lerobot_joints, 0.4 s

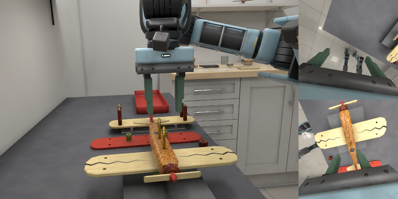R joints 139 39 -93 101 -76 96 -14, 513 -182 161, 0 -1 -100, 97 -24 0, 50. L joints 145 41 -90 113 -68 97 -108, 445 169 202, 0 0 -100, 0 -100 0, 110. Torso joints 325. Base. Camera 713 254 288, -35 -91 -22, -93 36 -3
{"right_j1.pos": 139.1, "right_j2.pos": 38.8, "right_j3.pos": -92.8, "right_j4.pos": 100.6, "right_j5.pos": -75.9, "right_j6.pos": 95.5, "right_j7.pos": -13.9, "right_grip.pos": 45, "left_j1.pos": 145.2, "left_j2.pos": 41.5, "left_j3.pos": -89.9, "left_j4.pos": 112.5, "left_j5.pos": -68.5, "left_j6.pos": 97.2, "left_j7.pos": -107.5, "left_grip.pos": 100, "t1.pos": 324.6, "forward.pos": 0.0, "left.pos": 0.0, "turn_left.pos": 0.0}

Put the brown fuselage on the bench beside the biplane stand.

{"right_j1.pos": 138.4, "right_j2.pos": 33.0, "right_j3.pos": -92.1, "right_j4.pos": 93.7, "right_j5.pos": -76.2, "right_j6.pos": 95.5, "right_j7.pos": -14.9, "right_grip.pos": 45, "left_j1.pos": 145.2, "left_j2.pos": 41.5, "left_j3.pos": -89.9, "left_j4.pos": 112.5, "left_j5.pos": -68.5, "left_j6.pos": 97.2, "left_j7.pos": -107.5, "left_grip.pos": 100, "t1.pos": 324.6, "forward.pos": 0.0, "left.pos": 0.0, "turn_left.pos": 0.0}
